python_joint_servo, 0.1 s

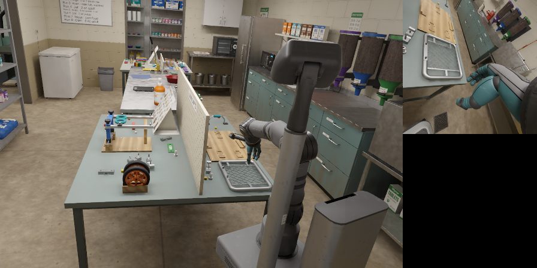R joints 35 -21 29 126 -26 53 69, 380 -88 250, 0 -1 -100, 47 -89 1, 44, tips 13 11 104, 17 67 105, 3 67 105. Torso joints 581. Base. Camera -525 660 831, 81 -43 -38, -44 -89 8
arm.servo_j([0.616, -0.361, 0.510, 2.195, -0.451, 0.933, 1.196])
arm.gripper.move(0.044)
arm.move_thumb(0.013, 0.011, 0.104)
arm.move_index(0.017, 0.067, 0.105)
arm.move_middle(0.003, 0.067, 0.105)
torso.move(0.581)
base.move(0.000, 0.000, 0.000)

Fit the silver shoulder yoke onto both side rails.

arm.servo_j([0.616, -0.359, 0.510, 2.194, -0.451, 0.933, 1.196])
arm.move_index(0.017, 0.068, 0.105)
base.move(-0.001, -0.066, 0.061)
